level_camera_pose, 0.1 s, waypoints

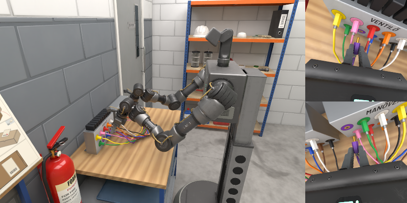R -195 632 1273, -45 88 15, 32 0 95, 15. L -252 642 1023, -48 87 5, 10 0 99, 15. Base. Camera 771, 0 40 92, 100 0 0
R451658568455588515532500595015 L437660506452587505510500599015 B500500500

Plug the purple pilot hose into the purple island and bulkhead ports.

R449660567455588513527500596000 L435669508454588508519501598000
